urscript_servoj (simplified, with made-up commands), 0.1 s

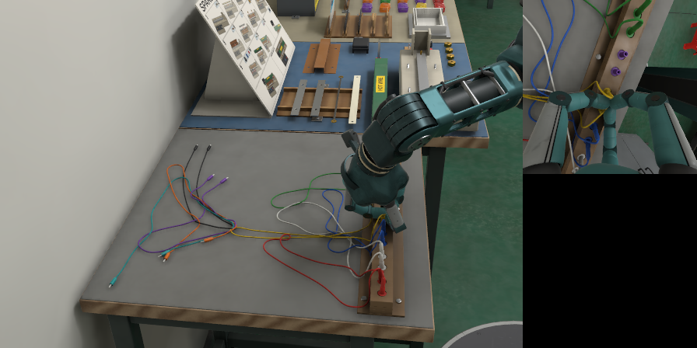R joints -35 8 77 -33 -77 -142, 372 104 30, -24 -34 -91, -97 13 21, 1, tips 0 -9 135, 7 4 136, -8 5 135. Torso joints 808. Base. Camera 411 978 677, 16 -83 -54, -99 -16 -6
servoj([-0.6028, 0.1441, 1.3426, -0.5781, -1.3360, -2.4824])
rq_move(253)
set_thumb([0.000, -0.009, 0.135])
set_index([0.007, 0.004, 0.136])
set_middle([-0.008, 0.005, 0.135])
set_torso([0.808])
set_base([0.000, 0.000, 0.0000])

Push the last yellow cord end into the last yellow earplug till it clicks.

servoj([-0.6093, 0.1438, 1.3596, -0.5751, -1.3432, -2.4830])
rq_move(247)
set_thumb([0.000, 0.005, 0.125])
set_index([-0.012, -0.007, 0.117])
set_middle([0.011, -0.006, 0.117])
set_base([0.000, 0.000, 0.0001])
